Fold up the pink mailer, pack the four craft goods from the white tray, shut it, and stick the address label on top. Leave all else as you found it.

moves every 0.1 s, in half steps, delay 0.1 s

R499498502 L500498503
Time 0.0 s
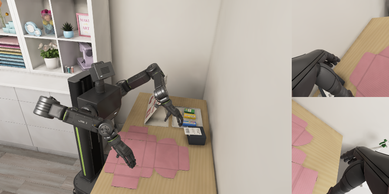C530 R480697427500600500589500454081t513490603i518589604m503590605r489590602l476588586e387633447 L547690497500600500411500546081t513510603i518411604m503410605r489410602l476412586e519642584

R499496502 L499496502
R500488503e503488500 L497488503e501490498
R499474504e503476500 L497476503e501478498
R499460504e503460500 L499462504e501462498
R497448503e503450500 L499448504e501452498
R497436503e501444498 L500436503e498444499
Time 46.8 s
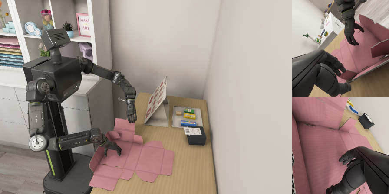C530 R453739479497600494592505538062t513502604i518576605m504577605r490578603l477580590e361697455 L480710527515599494498506600028t513487604i519447606m503446605r490446603l476446592e447674622

R493406499501500498500t500511500i500495500m500496500r500495500l500493502 L465514409502460510500t500515500i499482500m500484500r500485500l499482500
R483416496504500495500t500502500i500498500m500497500l500496501 L461526384504454511500t500517500i500481500m500484501r500480500l500485499
R470428492509502489500t500507500i500496500m500497500 L457530372502452510500t500514499i500481500m500481501l501485497
R447454485517504483500t500498500i500499500m500498500 L458538375502454510500i500486500m501481500r500480499l501487494
R428474482523506477500m500499500 L460546388502458507500t500504499
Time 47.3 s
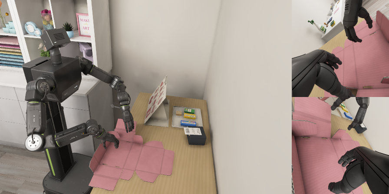C530 R451723478500600496593501537048t513511605i518570605m504572605r490571603l477573592e360692450 L474714509509600499471504596076t512508604i518418606m503421606r490422602l476421590e447678607

R411492478528508471500e361474477 L467562413500468506500i500495499l500493496
R401504477530510468500 L476578439500476503500r500497500e468526430
R398510477532510467500 L486596467
R395512477532510467500 L493604486
R395514477533508465500e369408486 L497582497500498500500
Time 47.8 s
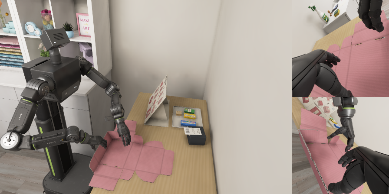C530 R434722474520597515592476530050t513508605i518570605m504571605r490571603l477573592e334686445 L469727494505600501453501588081t512511603i518411604m504411606r490410602l477414587e441683589

R398516474532510467500e378434513
R404524467528512471500e382494565
R411532459521512476500e394546609
R419546456514510483500e417566619
R429554459508506488500e447556600
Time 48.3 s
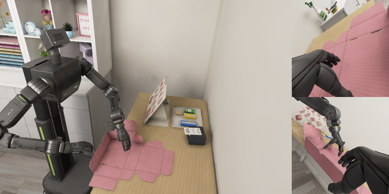C530 R416726469540586531587453518050t513508605i518570605m504571605r490571603l477573592e309679451 L468736494505600501453501588081t512511603i518411604m504411606r490410602l477414587e438687587

R451544471e473536564
R472528483
hold
hold
hold
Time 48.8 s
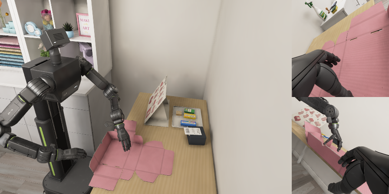C530 R408732465544584532585450516050t513508605i518570605m504571605r490571603l477573592e303686465 L469736494505600501453501588081t512511603i518411604m504411606r490410602l477414587e438687587

hold
hold
hold
R499500502
R500500500 L497498503
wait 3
R508526494500498500500
R516556485 L499502502
R524578479 L497522500
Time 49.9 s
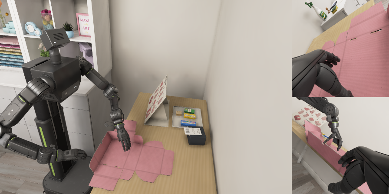C530 R409734464544584532585450516050t513508605i518570605m504571605r490571603l477573592e303687465 L468736494505600501453501588081t512511603i518411604m504411606r490410602l477414587e438687587

R530582475 L494546498
R545562473500500503500 L494558498
R562532472502498504500 L496556499
R573504462502496507500e577506448 L497538500
R575484454502494513500 Lm500499500
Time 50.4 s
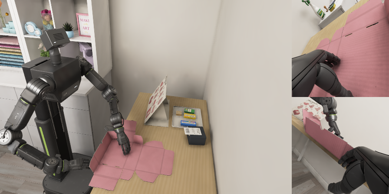C530 R417746458542584534585450516050t513508605i518570605m504571605r490571603l477573592e315696466 L468744493506600501453502588081t512511603i518411604m503412605r490410602l477414587e436689585

R575476451504490520500 L499520504
R574470455506488527500
R573468468505484534500 Lt502499500
R570466484504484538500m499502500 Lm501498501
R563466513501488541500 Lt502498501
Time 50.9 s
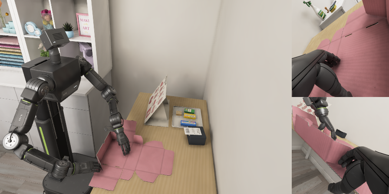C530 R431742451526588540590463522049t513508605i518570605m504569605r490571603l477573592e332693452 L468744493507600500453503588081t511512603i518411604m502412604r490410602l477414587e435689585

R554468539500496537500 Lt503497501m502497501
R535470563498508530500i500502500
R518476577497516524500t500503500i500498500m500497500r500497500l500497500 Lt503497501m502496502
R506482569497518516500t500505500i500495500m500495500r500495500l500495500
R499490555499516510500l500495500 L499518504t503496502
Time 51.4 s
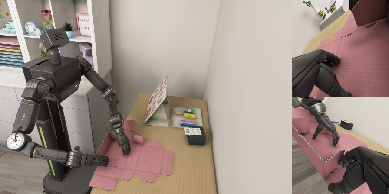C530 R439737460506592540597484521047t513509605i517568605m503570605r490570603l477571592e343686444 L468744493507600500453503588081t512512602i518411604m503412605r490410602l477414587e435689585

R498494538502512504500t500505500i500495500m500495500r500495500l500495500
R498498530502510501500t500504500i501495500m500495500r500495500l500495500 Lm502496501
R499498526502510501500t502500500i501495500m500495500r500494500l500495500
R499500526500508503500t504500500i501495500m500495500r500494499l500495500 Lt503496501m502495501
R499500526500508503500t506501500i500495500m500495500r500494499l500495500
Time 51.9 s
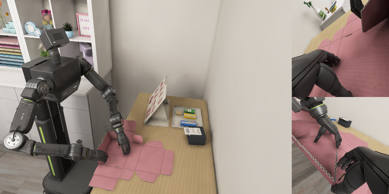C530 R438736466506592539598488513039t508509604i518560605m503562605r490562603l477563592e341685443 L468744493507600499453504588081t512511603i518411604m503412606r490410602l477413586e435690586

R500500521500508503500t503501500i500495500m500495500r500494500l500495500 Lm502494500
R500500518502508501500i500499500m500495500l500495500
R498500517500508500500m500495500r500496500l500495500
R497502516499508502500m500495500r500495500l500495500e493498499 Lt503496501
R497502516499508502500i500501500m500495500r500495500l500495500 Lm501494500
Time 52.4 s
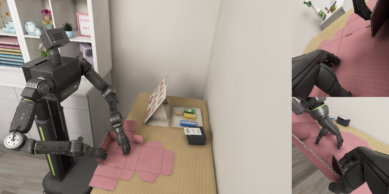C530 R438736471508592539599489508033t513510604i518557605m503554605r490554602l477556592e339685443 L468744494507600500453504588081t513511603i518411604m504411606r490410602l477413586e435689586

R495502514500508503500m500495500r500495500l500495500 Lt503495501
R495502514m500495500r500495500l500495500
R495500514502506501500m500495500r500495500l500495500 Lt503496500m501494499
R495500514502506501500t500504500i500499500m500499500r500499500l500497500
R495502514500506503500t500511499i500495499m501499499l501500500
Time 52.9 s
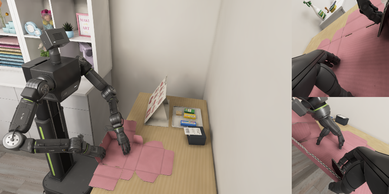C530 R436736474509592538599490503030t513510604i518558606m503548606r490547602l476548592e338685444 L468744494506600500453503588081t513510603i518411604m504410605r490410602l477413586e435689586

R497502513499506502500 Lt505496501
Lt504496501
R500500506t501508499i500495499m500495499r500497500l500498500 Lm500497500
Rt501507499i500495499m500494498 L500518503502498501500m500499501
Rr500497500l500497500
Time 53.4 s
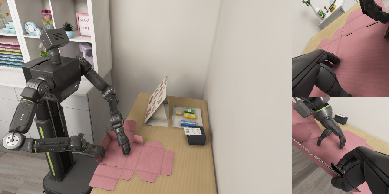C530 R436736476509592537600490500015t513522603i518551604m504547605r490547602l477548592e337686445 L468744493506600501453502588081t513511602i518411604m504407604r490410602l477413586e435689585

Rt500505500i500496500m500494499r500497500l500497500 Lm500500501
Rr500497500 Lm500501501
Rt500505499i500497499m500494498r500497500l500497500
Rt500508498i500495499m501492497r500497500l500497500 Lm500502502
Rt501510497i499494498 Lm500503502
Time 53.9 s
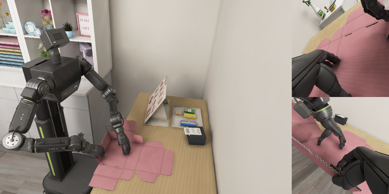C530 R436736476510592537599490500009t513525604i518547604m503544605r490542602l477544592e337686445 L468744493506600501453502588081t512511602i518411604m504407604r490410602l477413586e435689585

Rt501512496m501491496 Lm499503502
Rt501514496i499493498 Lm499504502
Rt501515495i500493497m500489495
Rt501516495i500492497 L500518503m499505502
Rm501489494
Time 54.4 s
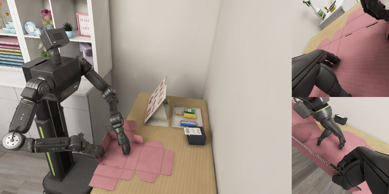C530 R436735476510592537599490500007t513526603i517546604m503544606r489541603l477542592e337686445 L468744493506600500453503588081t512511602i518411604m504407605r490410602l477413586e435689585

Lm499506502
hold
Rt500510497i500495498m499492496 Lm499506502
Rt499502500i500499500m497497499 Lm500506502
R499500504t499499500i500501500m498500500r500501500l500501500 Lm500507502
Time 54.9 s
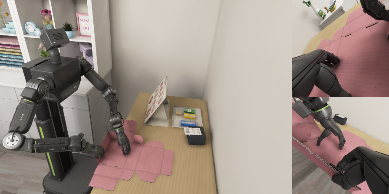C530 R436736475510592537599489499007t514525604i518546604m506545606r490541603l477542592e337686445 L468744493506600500453503588081t513511602i518411604m503408605r490410602l477413586e435689585

R500500503t499499500i500502500m499501500r500502500l500502500
R503498503t500498500i500502500m499502500r500503500l500503500
R504492501502500501500t500498500i500503500m499503500r500504500l500504500 Lm500508502
R504486501t500493500i500509500m499507498r500509500l500510500 L499512504
R506476500t499486500i500516500m500515499r500516500l500519500 L496494507
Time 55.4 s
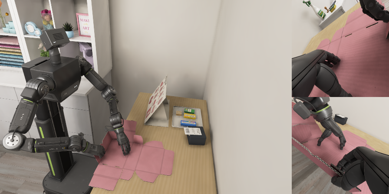C530 R436735476509592538600490500014t513522604i518550604m503547606r490544602l477545592e337686445 L468744493506600500453503588081t513511602i518411604m503408605r490410602l477413586e435689585

R506466500t499479500i500523500m500518500r500525500l500522500 L485476511505492504500m500509502
R504456501t499484500i500522499l499517500 L462462522506480505500
R503448500498500499500t500494500i500510500m500512500l500512499 L442460529508472507500t499500501
R505446497497498497500t500502500i500500501r500505499 L437474533509470505500t497502501m500496499e490516518
R513450488492494493500t500505500 L447496528507474504500t497503500m500494498e488516511
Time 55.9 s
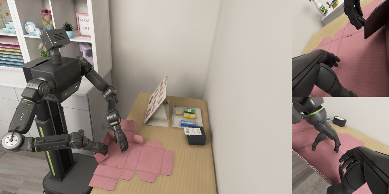C530 R437728475509592538600490500056t512503604i518575604m503568606r489570603l476571592e337684443 L462739496503600504444498583081t516508604i518411604m503417607r490410602l477413586e435691588

R523458477491488489500 L466516518t498502499
R533470465488484484500i500498500 L482530508m500497499
R542480455483480477500 L493534505
R549486447478476473500 L496530502
R553492440477474469500 L497520503
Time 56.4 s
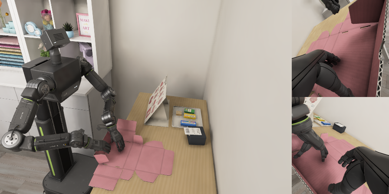C530 R443721469515594531598481510051t512507604i517571605m503571605r489571602l477573591e340681440 L457743499501600507437496578081t513510603i518411604m503411605r490410602l477413586e433694589

R557496435475472468500
R559500432474470466500 Lm501500501
R561502431474470466500 Lm501500502
R561504431474470466500
R562506432474474469500 Lm502499502
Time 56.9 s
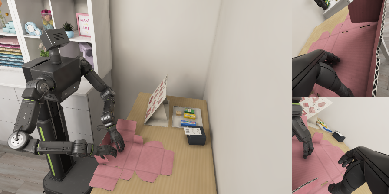C530 R455721456530593520588465533051t512507604i517570605m503571605r489571602l477573591e348683441 L457743499503600505437498578081t513510603i518411604m502411604r490410602l477413586e432694590

R564510436478476473500 Lm502499502
R567518439482482479500
R571526443486488485500 Lm502499502
R573534447492492491500
R576540449494496495500
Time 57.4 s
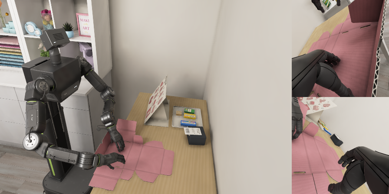C530 R468724442542590514576457549051t512507604i517570605m503571605r489571602l477573591e362688446 L457743499503600505437498577081t513510603i518411604m503411605r490410602l477413586e432694590

R568538459
R546528474497500500500 Lm502498501
hold
hold
Lm502497501
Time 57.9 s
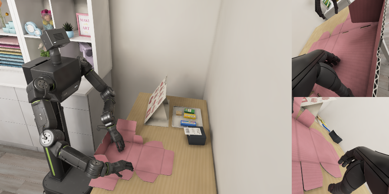C530 R478729436543589514574456551051t512507604i517570605m503571605r489571602l477573591e381686452 L457743499504600505437499577081t513510603i518411604m503411605r490410602l477413586e432694590

hold
hold
R503514500 L497512503503500497500
R503526500 L495510503498502487500
R504538501 L495508503496502480500m502497501
R504540501 L493504505494502476500
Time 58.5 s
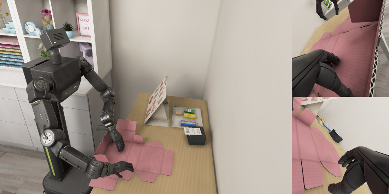C530 R479731436543589513574457551051t512507604i517570605m503571605r489571602l477573591e383686452 L457743499507600504437501577081t513510603i518411604m503411606r490410602l477413586e432695590

R505538507 L493502505493502478500
R504532514 L495500506494502479500m499501499
R506522527 L495502506495502485500m498502499
R507514535 L498504506497500492500m498502499
R505504531 L500506503500500506500t501498501
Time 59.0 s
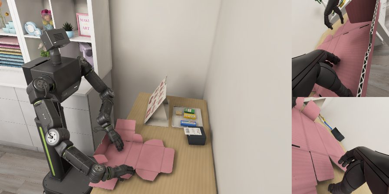C530 R480738437543589513575457551051t512507604i517570605m503571605r489571602l477573591e387686456 L456743499520598500438513578081t512511602i518411604m504409606r490410602l477413586e430697593

R503498524 L504508501505500518500
R501490517 L507508501510500528500t501500500
R503486518499500502500 L507510501511500530500t501502499
R506472532496496505500t502502501 L506508502507500525500t501503498
R509458550494492510500t503503501 L502508504505500518500t501504498
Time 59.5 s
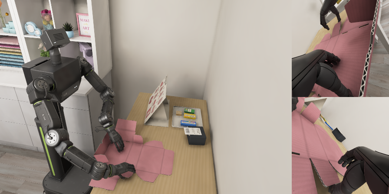C530 R481739441543590513575457551052t510506604i517570605m503571605r489571602l477573591e385688456 L456744499510599504437502578081t512512602i518411604m503410605r490410602l477413586e431696591

R515454574490488515500t504504501 Lt500499501m501500501
R520460592487486521500t505505500e504486490 L502510504503500508500t500497502
R524478603487486521500e514488499
R524496606488490516500e522494508 Lt500498501m501501502
R522520599491494513500 Lm501501502
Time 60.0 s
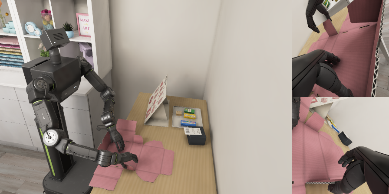C530 R484731454532594509574469559049t513509605i517570605m503571605r489571602l477573591e384687455 L457743499503600505437498578081t513512603i518411604m503410604r490410602l477413586e432695590

R519540588492498512500
R515552568495500509500 Lm501501502
R510554549495502506500
R506540529t501501500 Lm501501502
Lm501501502
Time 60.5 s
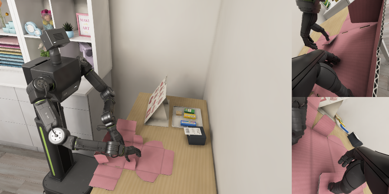C530 R487738470525597505575478562049t514509604i517570605m503571605r489571602l477573591e388689460 L457743499503600505437498578081t513510603i518411604m504410605r490410602l477413586e432695590

R500514506499500502500t500501501
Lm501502502
Lm501503502
hold
R500512500t502503500i500497500m500497500r500497500l500496500
